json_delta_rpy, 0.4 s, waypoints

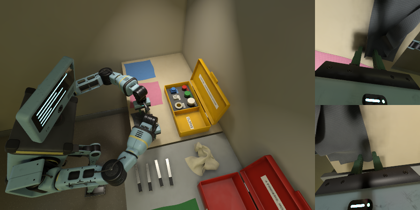R 620 -68 814, -1 1 -100, 100 6 -1, 28. L 600 147 814, 0 0 -100, -99 -10 0, 30. Base. Camera 582 -547 1793, 11 60 -80, 98 -21 -3

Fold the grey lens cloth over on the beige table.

{"right": {"position": {"x": 0.0, "y": 0.0, "z": 0.1}, "grip": 0.27}, "left": {"position": {"x": -0.1, "y": 0.0, "z": -1.6}, "rotation": {"roll": 0.1, "pitch": 0.0, "yaw": 0.0}}}
